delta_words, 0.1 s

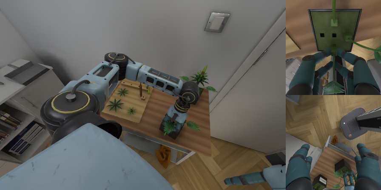R 305 386 8, 0 100 1, -98 0 -20, 112, tips 19 -66 131, 19 66 131, -19 66 131, -19 -66 131. L 138 525 239, -16 97 -16, 79 3 -61, 6, tips 19 13 129, 19 -9 130, -19 -4 130, -19 5 130. Base. Head 49 50. Camera 635, 0 76 65, 100 0 0

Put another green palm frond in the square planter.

R right 0m500500500r500500500 L down 3 close 6t500475486i500539469m500537468r500463469 B500500500
